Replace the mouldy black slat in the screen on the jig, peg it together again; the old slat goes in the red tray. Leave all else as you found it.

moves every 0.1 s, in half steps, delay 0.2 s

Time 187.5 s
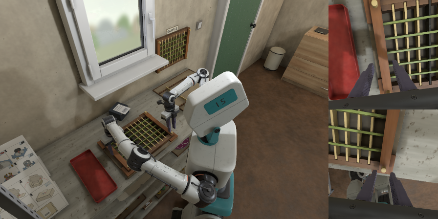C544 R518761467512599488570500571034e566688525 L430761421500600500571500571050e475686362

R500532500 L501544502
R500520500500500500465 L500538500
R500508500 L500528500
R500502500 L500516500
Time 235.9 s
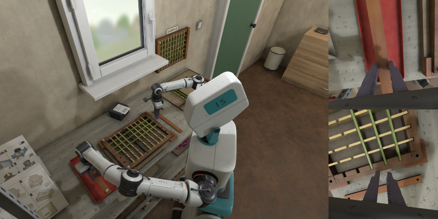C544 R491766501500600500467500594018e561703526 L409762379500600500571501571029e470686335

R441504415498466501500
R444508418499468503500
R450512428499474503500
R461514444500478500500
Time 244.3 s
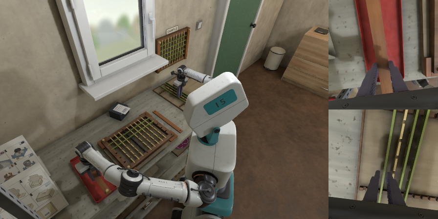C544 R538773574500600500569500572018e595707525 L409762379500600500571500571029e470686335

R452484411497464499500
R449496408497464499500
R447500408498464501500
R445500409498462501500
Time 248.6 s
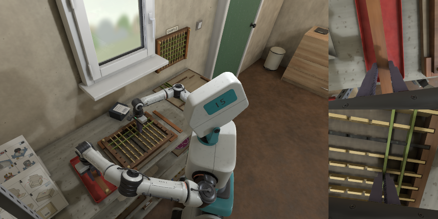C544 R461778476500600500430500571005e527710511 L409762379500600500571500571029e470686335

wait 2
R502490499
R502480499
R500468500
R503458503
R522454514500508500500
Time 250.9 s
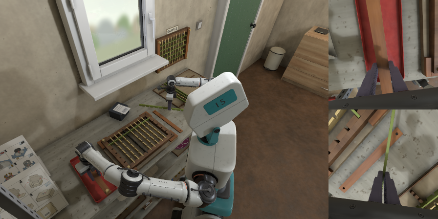C544 R516766526500600500518500598005e590707527 L409762379500600500571500571029e470686335

R540500592500536500500
R537500595502536499500
R536500598502538499500
R532508599502538499500
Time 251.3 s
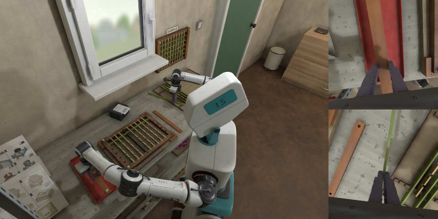C544 R526766546500600499546501589005e597707525 L409762379500600500571500571029e470686335

R526520593502534499500
R517540568502524499500
R509556537502512499500
R503550516
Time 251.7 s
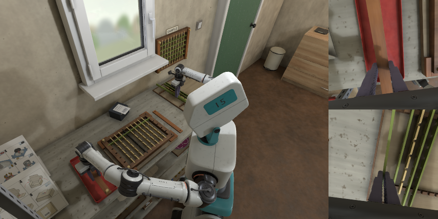C544 R533769567500600499568501573005e595707525 L409762379500600500571500571029e470686335

R499530504503502501500
R498514501
R499504498
hold
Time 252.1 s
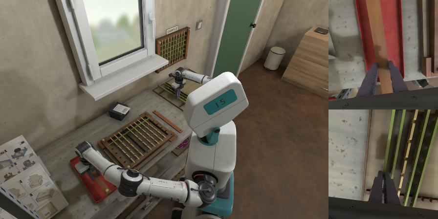C544 R534778570500600500571500570005e594707526 L409762379500600500571500571029e470686335

hold
hold
R500504500500498500500
R500508500
R500514500
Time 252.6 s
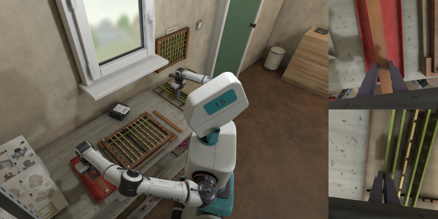C544 R533779570500600500571500571005e594707526 L409762379500600500571500571029e470686335

R500518500
R500518500
R500514500
R500508500
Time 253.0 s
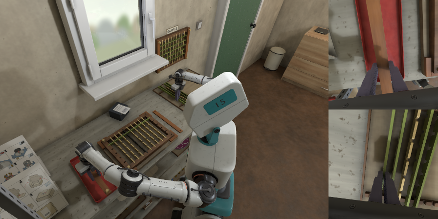C544 R534781570500600500570500571005e594707526 L409762379500600500571500571029e470686335

hold
hold
R500504500500500500513
hold
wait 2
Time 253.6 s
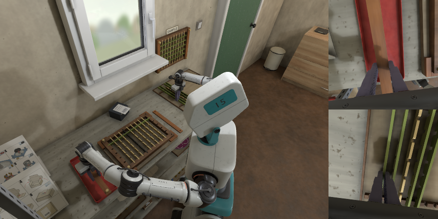C544 R534783570500600500570500571005e593708526 L409762379500600500571500571029e470686335

hold
hold
R500486500
R500466500
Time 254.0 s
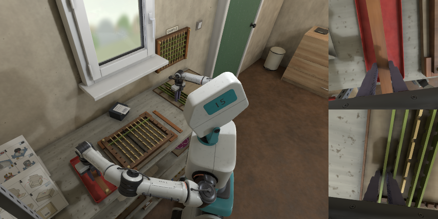C544 R533784570500600500570500571018e593708526 L409762379500600500571500571029e470686335

R499446496500498500500
R496432489500496500500
R488436466500488500500
R475454435500476500500
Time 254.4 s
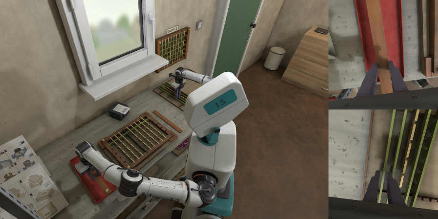C544 R533775569500600500570500572018e594707526 L409762379500600500571500571029e470686335

R466474414499466498500
R461490406499464498500
R456500405498462501500
R453500408498462501500
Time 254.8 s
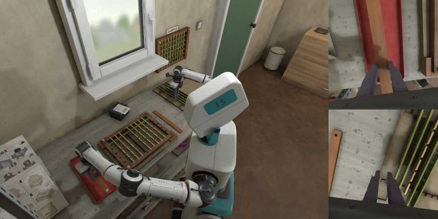C544 R527766555500600501554499584018e596706525 L409762379500600500571500571029e470686335

R448500412498462501500
R445500415498464501500
R444500418498464501500
R441500421500462500500
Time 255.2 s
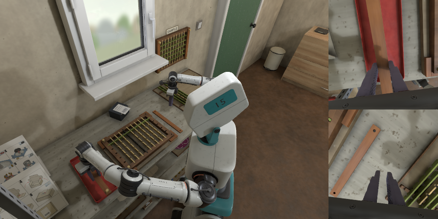C544 R517766534500600501527500596018e592707526 L409762379500600500571500571029e470686335

R438502426499462498500e431504507
R433502430497464499500e424502505
R430500431498464501500e422502500
R426498434501462502500
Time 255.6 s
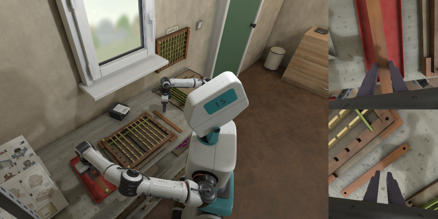C544 R503766517501600500499500600018e579708528 L409762379500600500571500571029e470686335

R423498438501462502500
R422500440498464501500
R419500443498464501500
R414500447501462502500
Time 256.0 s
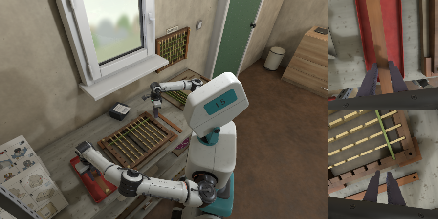C544 R487766503500600500470500596018e560709526 L409762379500600500571500571029e470686335

R411500450501462502500
R408500454501464502500
R414504460501468502500
R427512466501472502500
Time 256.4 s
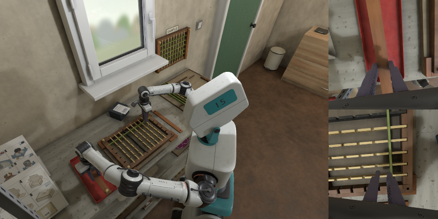C544 R470766492501600500447500585018e539710518 L409762379500600500571501571029e470686335

R448520478499480503500
R473522490501490502500
R491518499501496502500
hold
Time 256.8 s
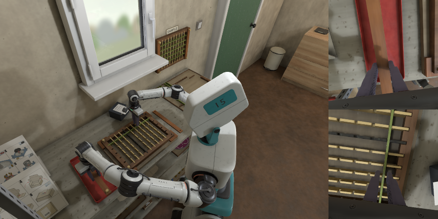C544 R454769484501600500430501571018e525710508 L409762379500600500571500571029e470686335

R500502500
hold
hold
hold
R501508502
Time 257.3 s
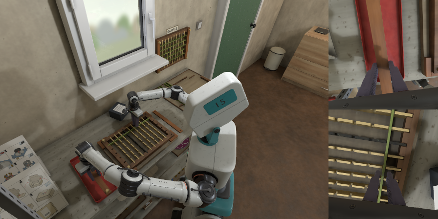C544 R453771484500600500429500571018e524711508 L409762379500600500571500571029e470686335

R501516502
R502526499
R502532499
R500526500
R498514501
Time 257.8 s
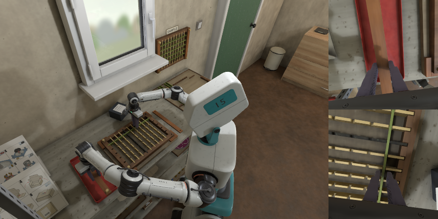C544 R453774484500600500429500571018e524713508 L409762379500600500571500571029e470686335

R500506500
hold
hold
R500500500500500500482
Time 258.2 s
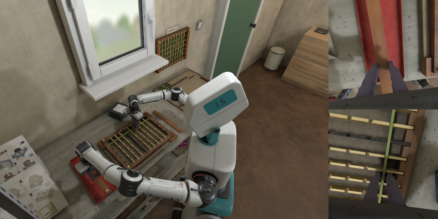C544 R453778484500600500429500571018e524714508 L409762379500600500571500571029e470686335

hold
hold
hold
hold
hold
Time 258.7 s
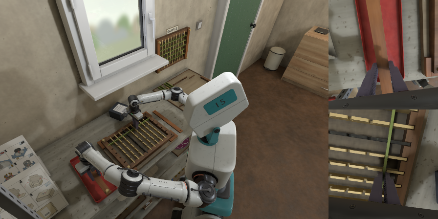C544 R453778484500600500429500571005e524714508 L409762379500600500571500571029e470686335

R500492500
R500480500
R500466500
R504458501500502500500
R527456505500510500500
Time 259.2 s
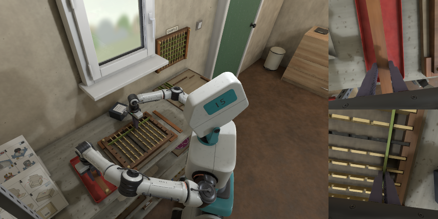C544 R453775484500600500429500571005e524714508 L409762379500600500571500571029e470686335

R553460511500518500500
R580474517499526498500
R598492521499534498500
R605502527497538499500
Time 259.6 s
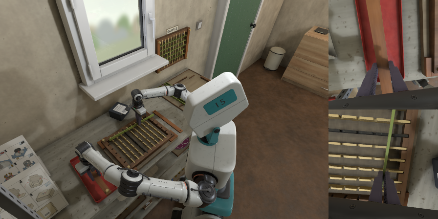C544 R461766486499600501437499577005e529710512 L409762379500600500571500571029e470686335

R603502534497538499500e595492543
R596500539499538496500
R591500543499538496500
R587502548499538498500
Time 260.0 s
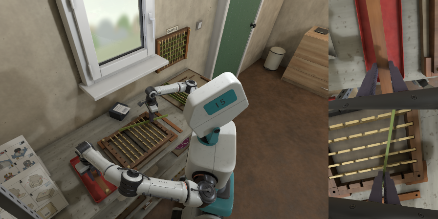C544 R484766493499600500461499592005e549710523 L409762379500600500571500571029e470687335

R580502553499538498500
R573500557499538498500
R568500563500538500500
R562500569500536500500
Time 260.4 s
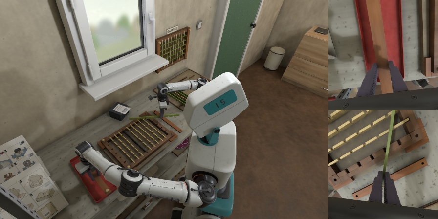C544 R502766504500600500490500599005e570709528 L409762379500600500571500571029e470687335

R558500575499536498500
R553500579501538497500
R548500583502538499500
R542500589502538499500
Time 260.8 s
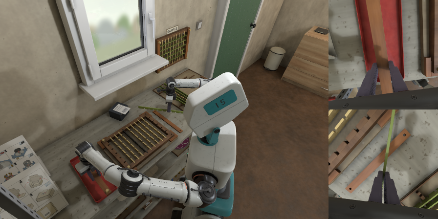C544 R516766520500600499518501598005e588708527 L409762379500600500571500571029e470687335

R535500594500538500500
R530500600500538500500
R525500603502536499500
R519508604502536499500
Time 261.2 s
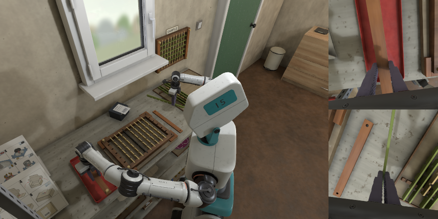C544 R524766540500600499546501589005e597707525 L409762379500600500571500571029e470687335

R515520598502532499500
R510540571504522501500
R504556541504514501500
R500548519
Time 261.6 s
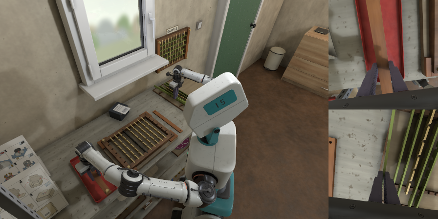C544 R529769562500600498568501574005e594707526 L409762379500600500571500571029e470687335

R499530504
R500514500500500500500
hold
R497502499
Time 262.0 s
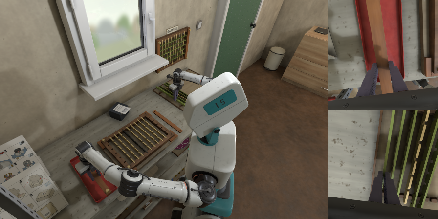C544 R529778565500600500571500571005e593708526 L409762379500600500571500571029e470687335

hold
hold
hold
R500502500
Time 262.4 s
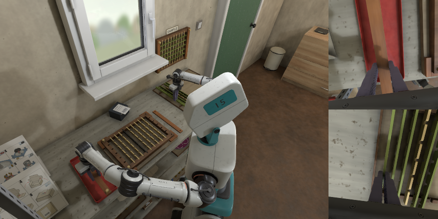C544 R529778565500600500571500571005e593708526 L409762379500600500571500571029e470687335

R500506500
R502514499
R502518499
R500516500
R500514500
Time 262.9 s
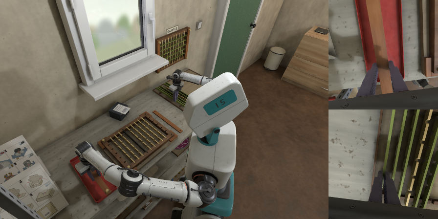C544 R529781565500600500571500571005e593708526 L409762379500600500571500571029e470687335

R500508500
R500502500
hold
hold
R500502500500500500513
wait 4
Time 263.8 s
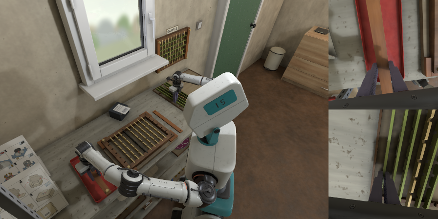C544 R529783565500600500571500571005e592708526 L409762379500600500571500571029e470687335

R500500500
R500488500
R500468500
R497448492
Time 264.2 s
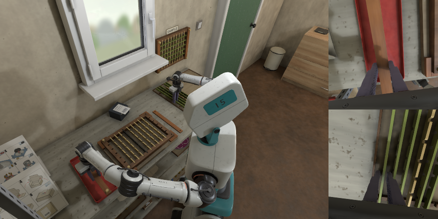C544 R529783565500600500571500571018e592708526 L409762379500600500571500571029e470687335

R490438478
R480444454
R467456429
R459472413
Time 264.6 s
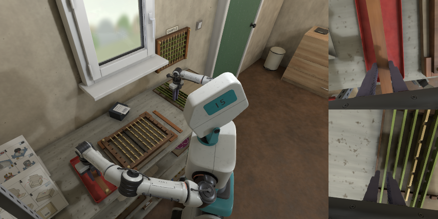C544 R528773563500600500571500571018e593707526 L409762379500600500571500571029e470687335

R456484405
R456494403
R456498403
R456500403e466502505
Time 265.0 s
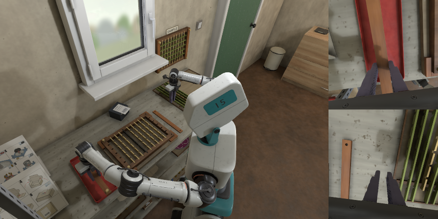C544 R520766545500600501571500571018e592707526 L409762379500600500571500571029e470687335

R458502402e458500508
R458502402e451500506 Le500496500
R456500403e443504507
R456498405e435506501
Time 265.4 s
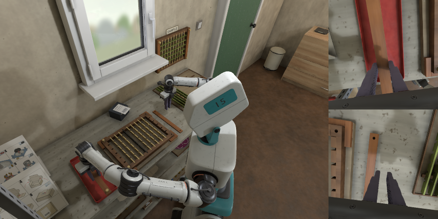C544 R510766523500600501571499571018e585708527 L409762379500600500571500571029e470686335

R456500405e430506499
R456500403e424506495
R456500403e416502489
R456500403e413506481
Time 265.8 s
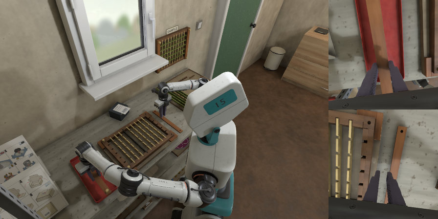C544 R501766502500600501571500571018e570709528 L409762379500600500571500571029e470686335

R456500403e409504475
R458500404
R456500405
R456500403
